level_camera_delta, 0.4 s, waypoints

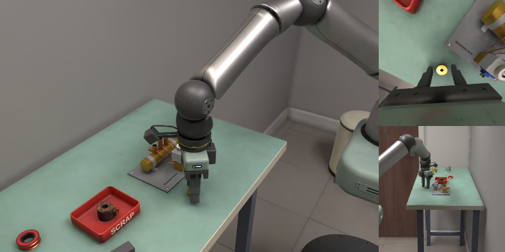R 10 543 624, 0 100 0, -11 0 99, 45. Camera 560, 0 52 86, 100 0 0

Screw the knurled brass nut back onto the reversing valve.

R500500500500500500455
